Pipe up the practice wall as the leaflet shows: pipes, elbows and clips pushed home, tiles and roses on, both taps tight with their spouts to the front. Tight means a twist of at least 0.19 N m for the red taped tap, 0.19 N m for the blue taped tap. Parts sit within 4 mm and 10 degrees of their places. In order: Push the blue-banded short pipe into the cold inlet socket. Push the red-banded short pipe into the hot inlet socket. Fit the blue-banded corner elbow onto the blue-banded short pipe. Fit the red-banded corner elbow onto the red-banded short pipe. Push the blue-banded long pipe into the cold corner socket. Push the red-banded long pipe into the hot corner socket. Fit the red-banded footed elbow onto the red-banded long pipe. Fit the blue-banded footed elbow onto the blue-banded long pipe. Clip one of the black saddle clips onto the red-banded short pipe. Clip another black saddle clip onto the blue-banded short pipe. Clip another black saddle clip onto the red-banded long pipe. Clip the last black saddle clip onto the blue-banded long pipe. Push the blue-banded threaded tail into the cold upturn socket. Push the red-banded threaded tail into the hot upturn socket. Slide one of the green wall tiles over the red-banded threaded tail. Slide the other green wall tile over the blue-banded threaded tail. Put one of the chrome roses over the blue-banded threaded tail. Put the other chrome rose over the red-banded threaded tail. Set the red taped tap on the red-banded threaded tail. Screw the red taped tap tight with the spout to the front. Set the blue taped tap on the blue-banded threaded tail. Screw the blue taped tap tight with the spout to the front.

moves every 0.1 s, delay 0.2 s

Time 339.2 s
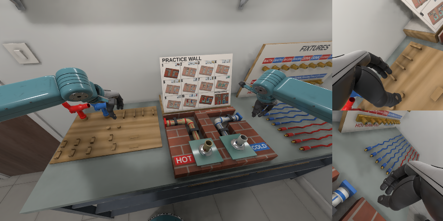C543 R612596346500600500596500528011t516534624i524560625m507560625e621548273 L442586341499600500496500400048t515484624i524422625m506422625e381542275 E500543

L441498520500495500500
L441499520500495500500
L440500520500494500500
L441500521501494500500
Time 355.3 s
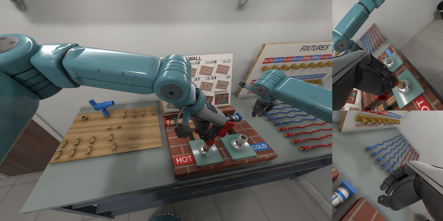C543 R612596346500600500596500528011t516534624i524560625m507560625e621547273 L529574300500600501402500483000t515455623i525452625m506451624e434521301 E500543

L500500500
L499500504
L500500522
L503501541
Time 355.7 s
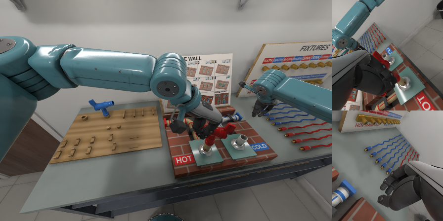C543 R612596346500600500596500528011t516534624i524560625m507560625e621547273 L528574301499600500401499483000t515455623i524451625m506451624e432522301 E500543

L516501546
L531501539
L544500522e548505500
L549500505e549498495
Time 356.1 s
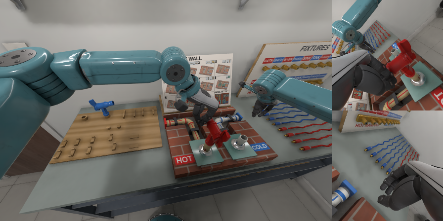C543 R612596346500600500596500528011t516534624i524560625m507560625e621547273 L532574317499600500401499483000t515455623i524451625m506451624e436526302 E500543

L546500485
L539500468
L524500456
L506500450
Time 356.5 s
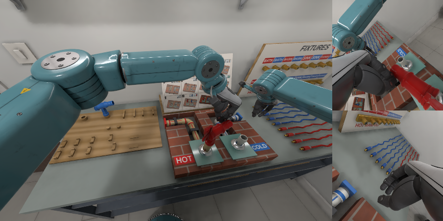C543 R612596346500600500596500528011t516534624i524560625m507560625e621547273 L551574316498600500401498483000t515455623i524451625m506451624e456527300 E500543

L485500453e482482500
L469500462i497511496e472481501
L456500478i498508496
L451500494i497508496
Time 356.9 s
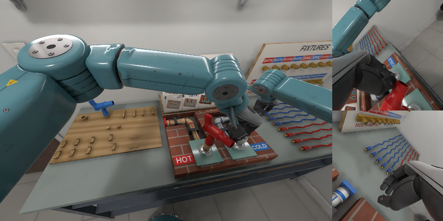C543 R612596346500600500596500528011t516534624i524560625m507560625e621547273 L551574297499600501402499483000t515455623i524451625m506451624e457521299 E500543

L453501515t502486494i497506497
L461501532t503485493i497508496
L477501544i498506497e476510501
L495501549
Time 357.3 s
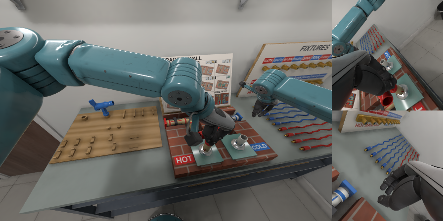C543 R612596346500600500596500528011t516534624i524560625m507560625e621547273 L532574297500600501402500483000t514456623i523453624m506451624e438519300 E500543

L515501547
L531502539
L544500523
L550500505
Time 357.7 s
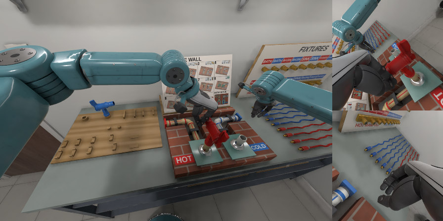C543 R612597346500600500596500528011t516534624i524560625m507560625e621548274 L532575317499600500401499483000t514456623i523454624m506452624e436525302 E500543

L547500484e543496493
L539500468i498505497e532491492
L523500456
L509498453e502494498
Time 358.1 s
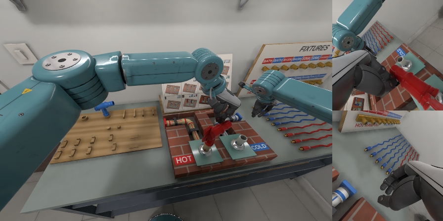C543 R612596346500600500596500528011t516534624i524560625m507560625e620547273 L551575316499600500401499483000t514456623i523454624m506452624e456526300 E500543

L501489471e500495499
L499480494500498500500i498508496e500491498
L494481505500490500500i498507497
L486489507500482499500t503484494i499503499
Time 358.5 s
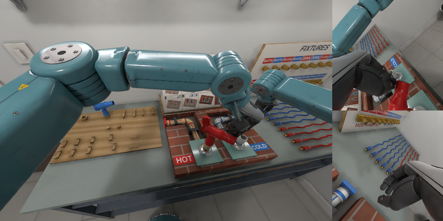C543 R612596346500600500596500528011t516534624i524560625m507560625e621548273 L555572302499600501402499482000t514457623i523454624m506452624e460524299 E500543

L479493507500477499500t502494497i500497500m500498499
L476497505499474500500t501514502i501482502m501484502
L478500504499474500500t501526502i502470502m501473502e488491499
L481501504500477500500t500527502i501475501m500479501e491496500
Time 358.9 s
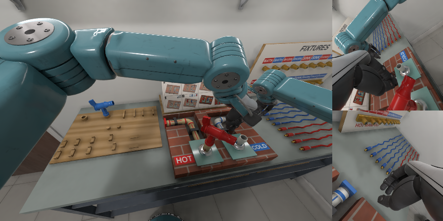C543 R612596346500600500596500528011t516534624i524560625m507560625e621548273 L549567305500600500410500456000t514456623i524451625m506449624e455516298 E500543

L489500503500486500500t500517500i499484499m500485500e495498500
Li499494498e500500500
L500500500
hold
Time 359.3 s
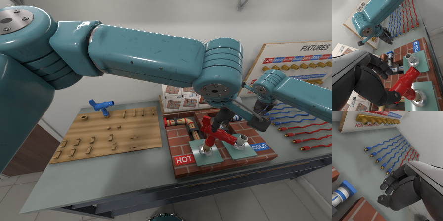C543 R612596346500600500596500528011t516534624i524560625m507560625e621548273 L542567306500600500425500434045t515483625i524423626m506424626e451513297 E500543

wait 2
L500500499
hold
L500500499
hold
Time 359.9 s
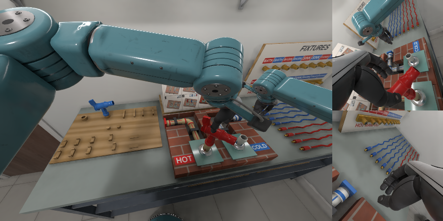C543 R612596346500600500596500528011t516534624i524560625m507560625e621547273 L542567306500600500425500434048t515484624i524421625m506422626e451513298 E500543

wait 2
L500511501500495500500
L500521501500491499500e507511503
L500524500500493500500e505522507
L500520500e503525507
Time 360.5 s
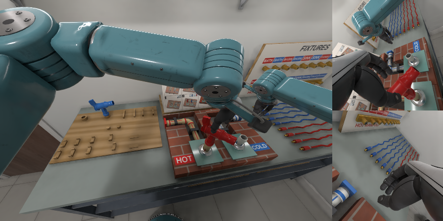C543 R612596346500600500596500528011t516534624i524560625m507560625e621547273 L542568306500600500427500432048t515484624i524421625m506421626e451513298 E500543

L500513500
hold
hold
Lt500496500i500503500m500503500
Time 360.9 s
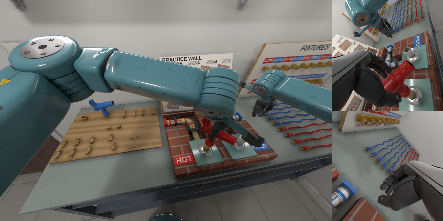C543 R612596346500600500596500528011t516534624i524560625m507560625e621547273 L542576306500600500431500428048t515484624i524421625m506421626e453521300 E500543

Lt500494500i500505500m500506500
hold
Lt500495500i500505500m500506500
Lt500496500i500505500m500506500
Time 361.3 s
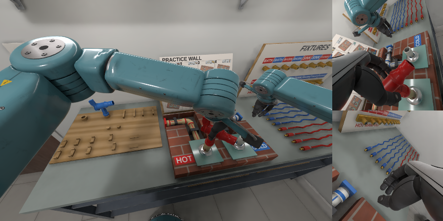C543 R612596346500600500596500528011t516534624i524560625m507560625e621547273 L542577306500600500431500428042t515481624i524424625m506424626e453522300 E500543

Lt500496500i500504500m500506500
Lt500496500i500504500m500501499
L500500500t500501500i500505500
Lt500494499i499502500m500505499
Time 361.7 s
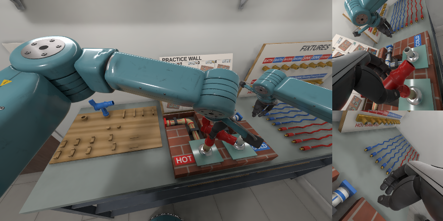C543 R612596346500600500596500528011t516534624i524560625m507560625e621547273 L542577306500600500431500428032t515477625i524431625m506430626e453522300 E500543

Lt501482495i498507498m500511497
L500500500500501500500t503470490i498512496m499516495
L500500500500508499500t503467488i498515495m499517493
L499500500500516499500m499518493
L499500500500519500500
L499499500500519500500
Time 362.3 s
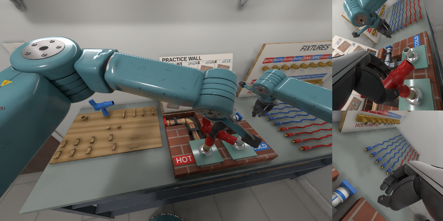C543 R612596346500600500596500528011t516534624i524560625m507560625e621547273 L542577306500600500428500431028t516475624i523432625m506432626e452522300 E500543

L500500500500520500500
L499500500500520500500
L499499500500520500500
L500500500500520500500
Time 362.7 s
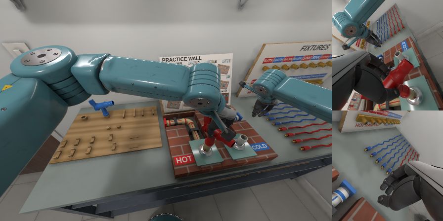C543 R612596346500600500596500528011t516534624i524560625m507560625e621547273 L542577306500600500411500454028t517475624i523432625m506432625e447526302 E500543

L500500500500520500500t498468488i499516495m500515494
L499499499500520500500
L499499499500520500500
L500499499500518500500t495468488e502507500
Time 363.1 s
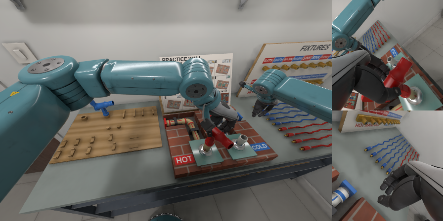C543 R612596346500600500596500528011t516534624i524560625m507560625e621547273 L542577306500600500402500481028t520475624i523431625m506434625e446530302 E500543

L500499499500512500500
hold
Lt493468488
hold
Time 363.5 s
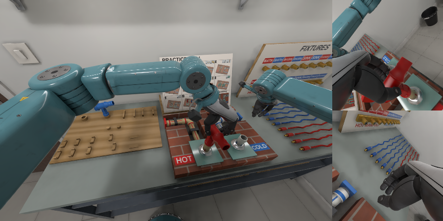C543 R612596346500600500596500528011t516534624i524560625m507560625e621548273 L542577306500600500400500504028t520475624i523431625m506434625e447534303 E500543

Lt495476492i500512497m500511496
L499500499500499500500t498492498i500504499m500504499
L499500499500498500500t500501500i500499500m500499500
L499500499500499500500t500501500i500499500m500499500
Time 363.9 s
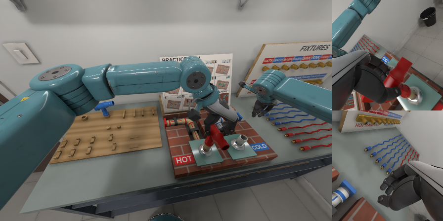C543 R612596346500600500596500528011t516534624i524560625m507560625e621548273 L542577306500600500400500505028t520475624i523431625m506433625e447534303 E500543

L499498499t500501500i500498500m500499500
L499486499500498500500t500502500i500498500m500498500
L500474499500497500500t499506500i500495500m500494499
L500470500500497500500t497508500i500490500m500490499
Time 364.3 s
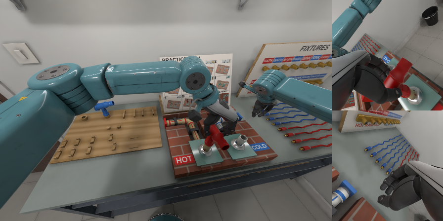C543 R612596346500600500596500528011t516534624i524560625m507560625e621548273 L542576306500600500400500502033t520477624i523428625m506431626e446533303 E500543

L500475500500497500500t496506500i501494500m500492500
L500485500i501499500m500496500
Lt498501500
hold
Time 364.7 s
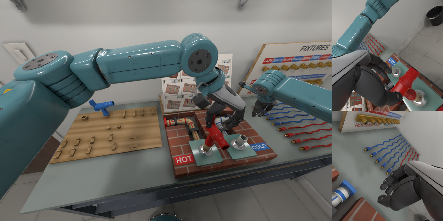C543 R612596346500600500596500528011t516534624i524560625m507560625e621548273 L542565305500600500400500498049t517484624i524420625m506422625e446528302 E500543

Lt499500500
L498500501500499500500
L487496507500495500500
L472493514500490500500e472490499
L457496520500484500500
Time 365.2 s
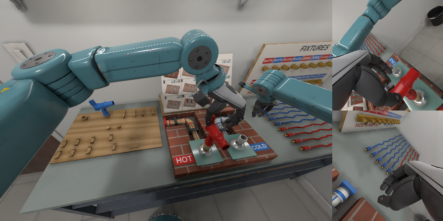C543 R612596346500600500596500528011t516534624i524560625m507560625e620548273 L541564306500600500400500496049t516485624i524422625m506421625e446527302 E500543

L448503525500481500500
L444509527500479500500
L444512527500479500500
L445513527500479501500e455503487
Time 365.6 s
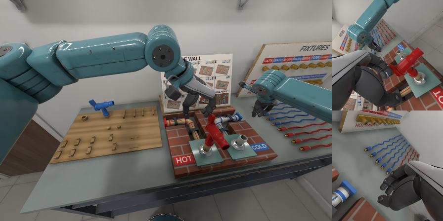C543 R612596346500600500596500528011t516534624i524560625m507560625e621548273 L522564315501600500404501472049t515485624i524422625m506421625e430524301 E500543

L445513527499479501500e457502484
L445513527500480501500
L444513526500480501500
L444514526500479500500
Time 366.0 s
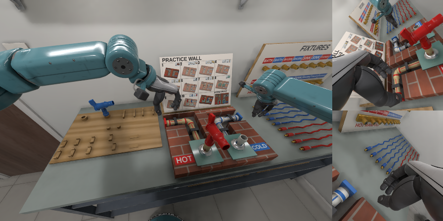C543 R612596346500600500596500528011t516534624i524560625m507560625e621548273 L498569327500600500417500444049t515485624i524422625m506421625e410526295 E500543

L445513527500479500500
L445513527500479501500e474504481
L444513527500479501500
L444513527500479501500
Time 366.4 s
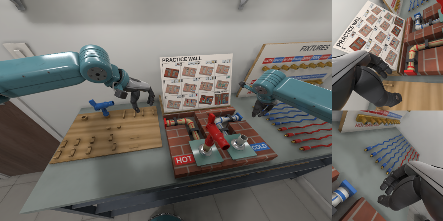C543 R612596346500600500596500528011t516534624i524560625m507560625e621548273 L474575338501600500438500422049t515485624i524422625m506421625e395530287 E500543

L444514527500480500500
L445514527500480500500
L445513527500479501500
L444513526500479501500e493504493
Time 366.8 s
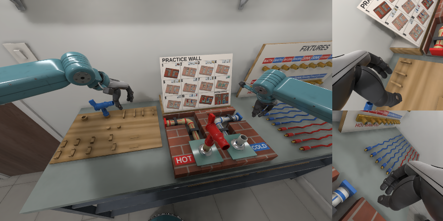C543 R612596346500600500596500528011t516534624i524560625m507560625e621548273 L450581349501600500464500407049t515485624i524422625m506421625e386533280 E500543

L444513526501479501500e494502493
L446512526501479500500
L449512525501481500500
L459510520500485501500
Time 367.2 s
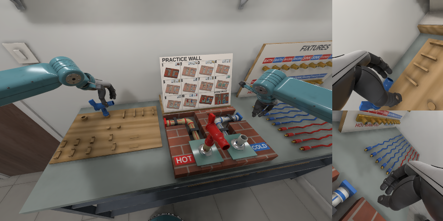C543 R612596346500600500596500528011t516534624i524560625m507560625e621548273 L426586361500600500495500400049t515485624i524422625m506421625e383536277 E500543

L471507515500489501500
L486504508501494500500
L496501502501498500500
hold
